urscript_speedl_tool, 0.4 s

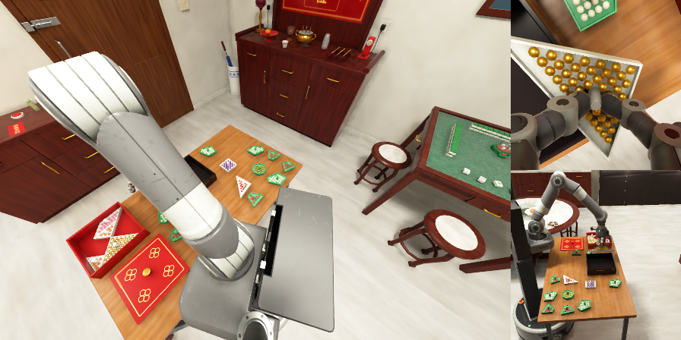R -469 671 439, -9 100 -2, -96 -9 -26, 7, tips 0 -17 175, 30 94 176, 0 13 178, -30 94 176. Base. Head -76 53. Camera 812, 0 80 60, 100 0 0

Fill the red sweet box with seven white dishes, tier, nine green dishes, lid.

speedl(in_tool([0.163, 0.225, 0.023, -0.01, 0.01, -0.05]), a=5)
rq_move(255)
set_thumb([0.000, 0.000, 0.000])
set_index([0.000, 0.000, 0.000])
set_middle([0.000, 0.000, 0.000])
set_ring([0.000, 0.000, 0.000])
set_base([0.000, 0.000, 0.000])
set_head([0.00, 0.00])
